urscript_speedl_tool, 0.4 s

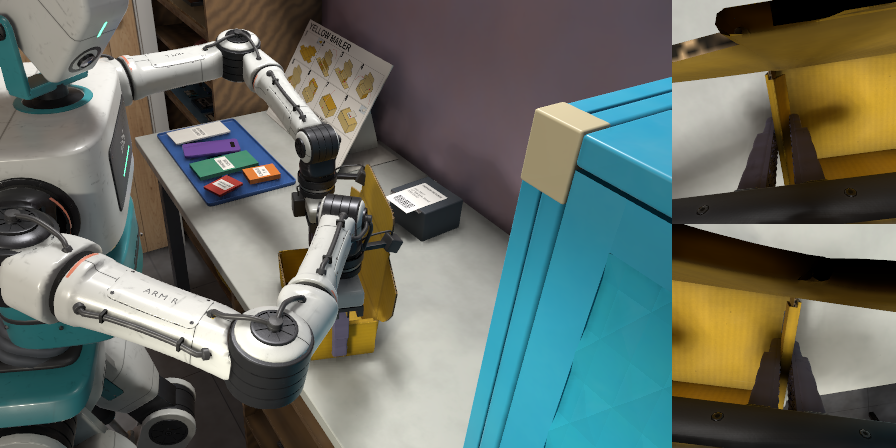R 21 753 747, 0 100 0, 19 0 -98, 9. L -21 740 949, 0 100 -1, 19 -1 -98, 15. Base. Camera 780, 1 56 83, 100 -2 0

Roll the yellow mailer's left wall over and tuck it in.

speedl(in_tool([0.000, 0.000, 0.000, 0.00, 0.00, 0.00]), a=5) # right
rq_move(255) # right
speedl(in_tool([0.000, 0.000, 0.000, 0.00, 0.00, 0.00]), a=5) # left
rq_move(255) # left
set_base([0.000, 0.000, 0.000])
